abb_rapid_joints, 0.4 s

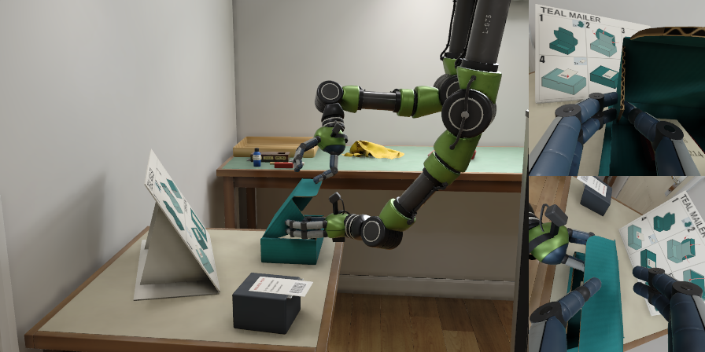R joints -9 -2 97 32 -100 -13, 490 -18 214, 44 66 -61, 81 0 59, 40, tips 0 -29 145, 12 28 147, -12 28 146. L joints -16 1 37 148 -53 -69, 524 84 97, 100 -1 -6, -1 -100 0, 0, tips 0 9 145, 12 -6 145, -12 -5 145. Torso joints 833. Base. Camera 322 1608 583, 17 -96 -23, -99 -17 -2
T_ROB_R: MoveAbsJ [-8.7,-1.6,96.8,32.3,-100.4,-12.9], vmax, fine, tool0;
T_ROB_R: g_MoveTo 39.7;
T_ROB_R: Set_thumb [0.0,-28.8,145.4];
T_ROB_R: Set_index [11.5,28.0,146.6];
T_ROB_R: Set_middle [-11.5,28.0,146.4];
T_ROB_L: MoveAbsJ [-15.8,1.3,37.2,148.1,-53.1,-68.9], vmax, fine, tool0;
T_ROB_L: g_MoveTo 0.0;
T_ROB_L: Set_thumb [0.0,8.8,144.8];
T_ROB_L: Set_index [11.5,-5.6,145.1];
T_ROB_L: Set_middle [-11.5,-4.8,145.3];
Set_torso [833.0];
Set_base [0.0,0.0,0.0];

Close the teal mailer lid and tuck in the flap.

T_ROB_R: MoveAbsJ [-12.1,9.1,83.1,25.4,-109.9,-10.2], vmax, fine, tool0;
T_ROB_R: g_MoveTo 39.4;
T_ROB_R: Set_thumb [0.0,-28.7,145.3];
T_ROB_R: Set_index [11.5,28.2,146.6];
T_ROB_R: Set_middle [-11.5,28.3,146.4];
T_ROB_L: MoveAbsJ [-15.9,1.3,37.2,148.2,-53.2,-69.0], vmax, fine, tool0;
T_ROB_L: Set_thumb [0.0,-14.4,131.7];
T_ROB_L: Set_index [11.5,10.5,137.1];
T_ROB_L: Set_middle [-11.5,13.7,135.8];
Set_base [-0.1,-0.1,0.0];
